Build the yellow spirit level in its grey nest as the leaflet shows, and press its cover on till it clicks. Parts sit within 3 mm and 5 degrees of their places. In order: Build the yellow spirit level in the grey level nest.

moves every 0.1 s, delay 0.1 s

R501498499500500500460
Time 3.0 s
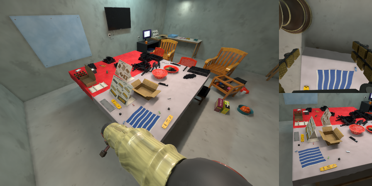C542 R465677306499600501415499552132e522542246

R508501504500500500460
R519505514500500500460
R531510524500501500500
R539514530500502500460
R542516532501502500460
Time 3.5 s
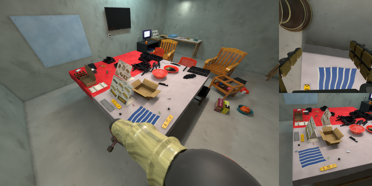C541 R474680313499600500415499553119e523543249

R543516533501501500460
R543515533501501499466
R543516533501501499500
R542516533501502499500
R542516533
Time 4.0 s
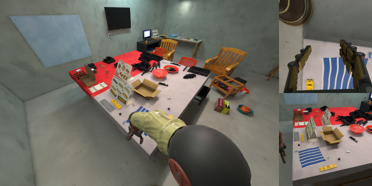C542 R496689331499600500416499555074e528547261

R542516534501501499500
R543516533501501499500
R543516534501502499500
R542515534
R542516533501501499500
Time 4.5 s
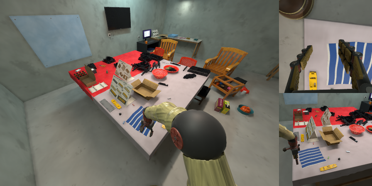C542 R518698349499600499418500558072e534554275

R542516533501501499500
R543516533501502499500
R543515534
R543516534
R542516534501501499500
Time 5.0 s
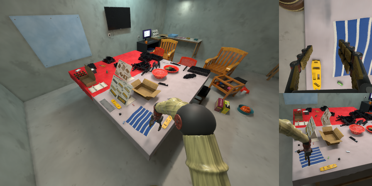C542 R539708366499600499419500559072e543564289

R542516534501502499500
R542515534
R543516534502501500500
R543516534502502500500
R542516534
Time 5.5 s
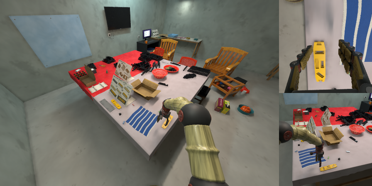C542 R561717384499600499421500561072e555578302

R541516534501501499500
R539515532501501499500
R536513528501502499500
R529510523
R521508517
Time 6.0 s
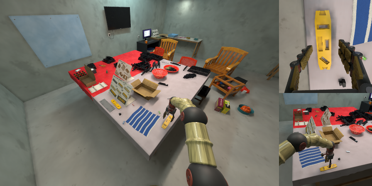C542 R581726400499600499423500564072e565597313

R512505509
R505501503
R501497500
hold
hold
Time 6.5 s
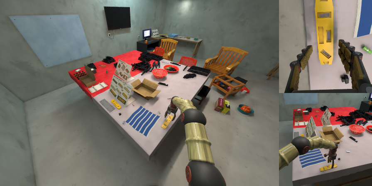C542 R586728404500600500423500564072e568603316

hold
hold
R500497498
hold
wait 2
R494500491
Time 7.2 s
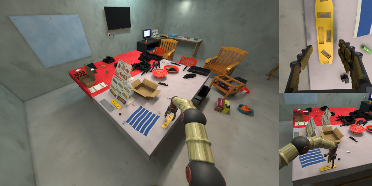C542 R586728404500600500423500564072e568603316

R489504485
R489510484
R494515489
R498516495
R499513498
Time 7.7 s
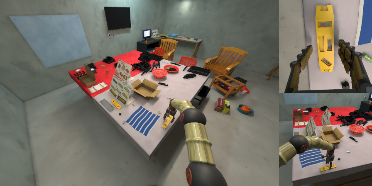C542 R582732400500600500423500564072e567601315

R500506499
hold
hold
hold
R500498498500500500471
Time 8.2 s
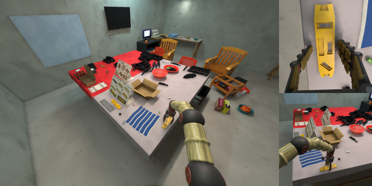C542 R582736399500600500423500564072e567604315

hold
hold
hold
hold
hold
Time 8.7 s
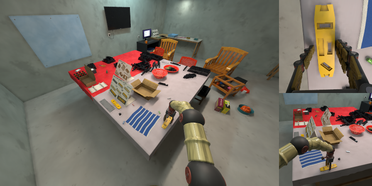C542 R582736399500600500423500564057e567603315

hold
hold
hold
hold
R500497499500500500490
R500490499
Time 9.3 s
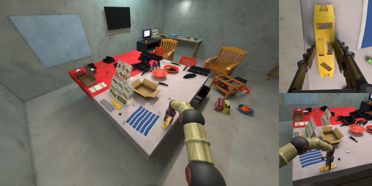C542 R582736399500600500423500564049e567603315

R500481499500501500500
R498471498501507500500
R494468496500515500500
R487473494500523500500
R481481491499530500500
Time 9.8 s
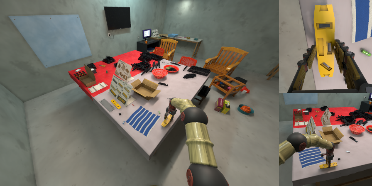C542 R580725399500600500433500574049e565596313

R477487490499533500500
R476488490500533500500
R475489490500533500500
R475489489500533500500
R475490488500534500500
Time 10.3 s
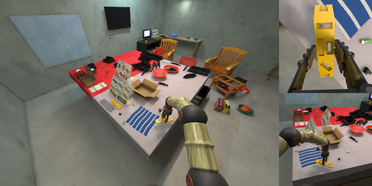C542 R568719394500600500486500599049e559588309

R475490489500534500500
R476489489500533500500
R475489489500533500500
R475489489500534500500
R475490489499534500500
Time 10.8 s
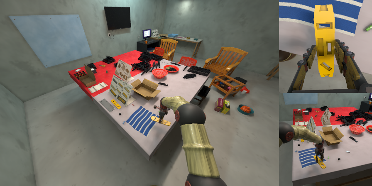C542 R555715389500600500545500589049e552582305

R476490489499533500500
R476491489500532500500
R478491490500529500500
R482493491500524500500
R490495495500514500500
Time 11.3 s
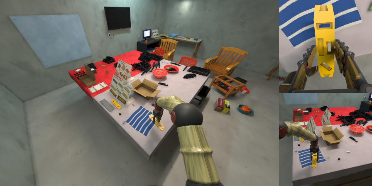C542 R543711384500600500586500551049e546577302

R496497498
hold
hold
hold
B501504502
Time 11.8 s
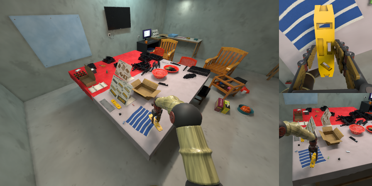C542 R541711384500600499590500544049e545576301

B503511505
B504520508
B506528511
B508536514
B510543517
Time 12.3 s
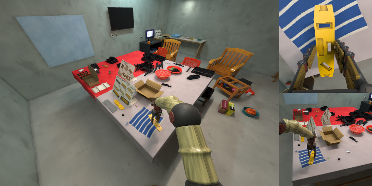C542 R540711384500600500590500544049e545577301

B511550520
B512556522
B512561524
B513565526
B514569528
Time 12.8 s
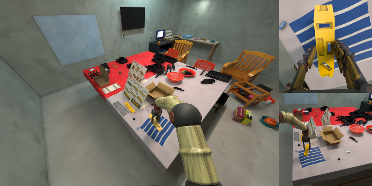C542 R540711384500600499590500544049e547577299

B515571529
B515572529
B515573529
B515572529
B514570528
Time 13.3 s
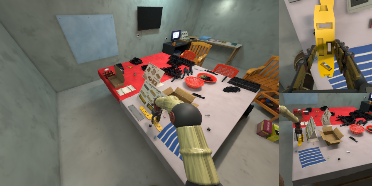C542 R540711383500600499590500544049e548576298

B514567527
B513564525
B512559523
R501498498 B511553521
B510547519
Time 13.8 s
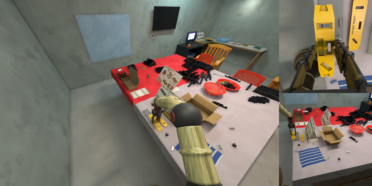C542 R541711383500600499590500544049e548576298

B509540516
B507533513
B505524510
B504516507
R501497498501500501500
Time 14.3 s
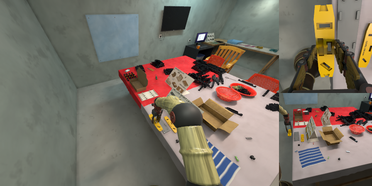C542 R542711383500600499590500544049e547576299

hold
hold
hold
hold
hold
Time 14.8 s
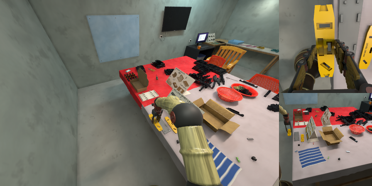C542 R541711384499600500590500544049e545576301

hold
hold
R511504506
R522512514
R533521521
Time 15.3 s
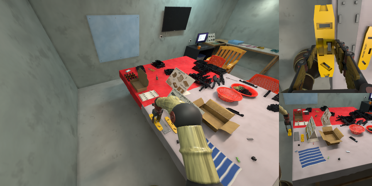C542 R544712386500600500590500544049e546577302

R537524524
R535524522
R528522518
R517521510
R507519503
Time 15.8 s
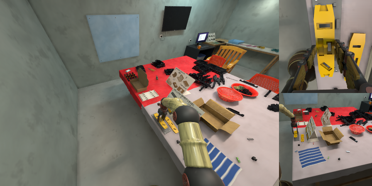C542 R559725397499600499590501544049e554592311

R502511499
hold
hold
hold
hold
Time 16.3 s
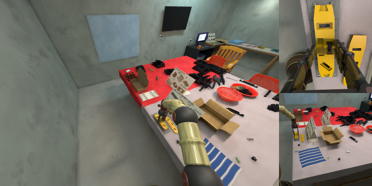C542 R560730397500600500590500544049e555596313

R500500499
R500502499
R500504498
R500503498
R501503498
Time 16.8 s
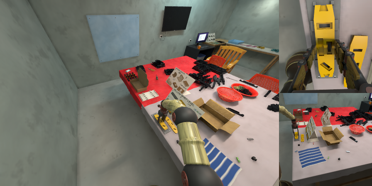C542 R560732397500600500590500544049e555597314

R501503499
R500503499
R500503499
hold
R500501498499500499500
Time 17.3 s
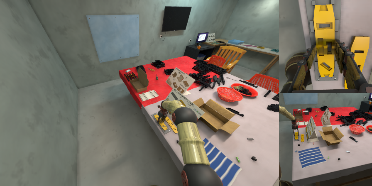C542 R560734398499600501590500544049e555599314

R500498499500500500500
hold
hold
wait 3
R500498498499500499511
hold
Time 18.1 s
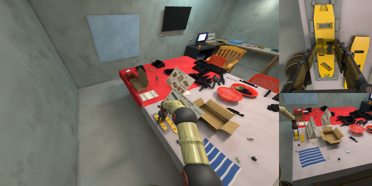C542 R560734397499600501590500544049e555598314

R500499498
hold
hold
hold
R500495499
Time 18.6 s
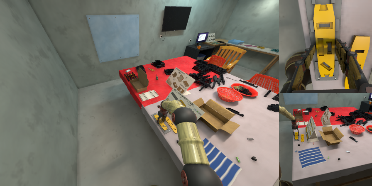C542 R560734397500600500590500544060e555599314

R500488499
R502479497500500500468
R509471491500501500500
R517469482500502500500
R528473472500504500500
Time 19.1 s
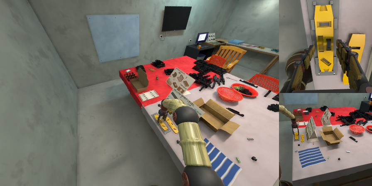C542 R562727396500600500590500543060e556593311

R535480465500505500500
R539486461499505500500
R540488461499505500500
R540489461499505500500
R540490462500505500500
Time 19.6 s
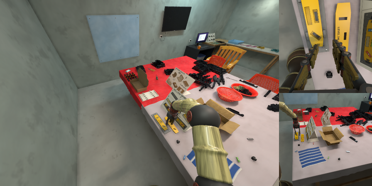C542 R579718379500600501593500536035e564579301

R541490463499505500500
R543491464499505500500
R545492466499505500500
R546494468499505499500
R548494470499505499500
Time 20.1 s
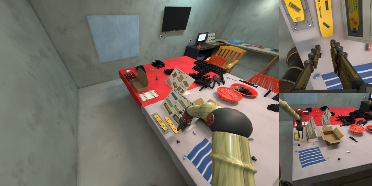C542 R601714361499600501596500527028e576571290

R549494472500505499500
R550496473500505500500
R550497476500505500500
R552498478500505499500
R552499478499505499500
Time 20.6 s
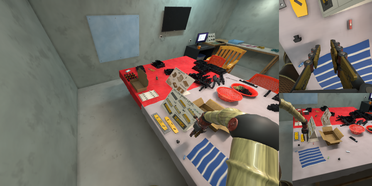C542 R626712347499600501598501518028e588569282

R551500478499505499500
R551500478500505499500
R551501476500505499500
R550502476500505499500
R550503475500505499500
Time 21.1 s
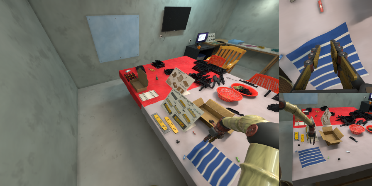C542 R653713336499600500600500509028e602573277

R549504474500505500500
R548505473500505499500
R547506472500505499500
R546506471500505499500
R546506471500505499500
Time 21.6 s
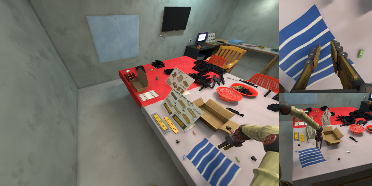C542 R679716323499600500600501500028e616580271

R545507471500505499500
R544508472499504499500
R540507474499504499500
R533506478500504499500
R525504483500503499500
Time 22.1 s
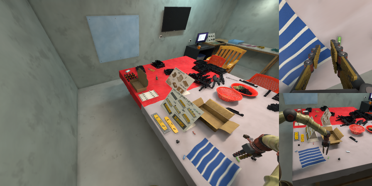C542 R702721308499600500600501492028e629590264

R517502488500502499500
R508501494
hold
hold
hold
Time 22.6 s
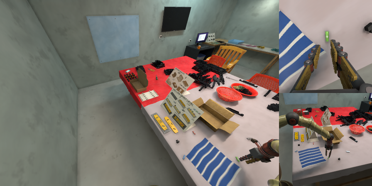C542 R710723303499600500599501488028e633595262

hold
hold
R498498500
R497497500
hold
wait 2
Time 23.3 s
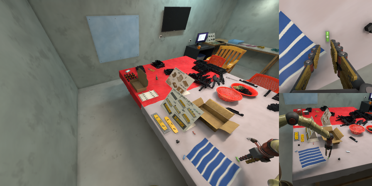C542 R710723303500600500599500488028e633594262

R502507506
R505516512
R505523512
R504523508
R501519503
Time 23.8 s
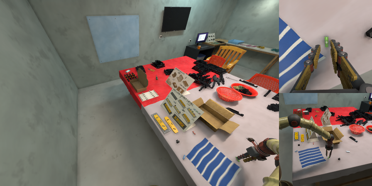C542 R712729307499600500599501488028e635601265

R499514500
R498506499
hold
hold
hold
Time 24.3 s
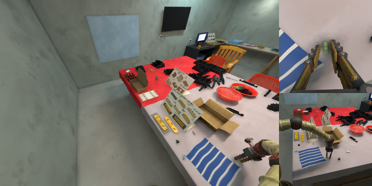C542 R712736308499600500599501488028e637606266

R499498499500500499480
hold
R498498500
hold
hold
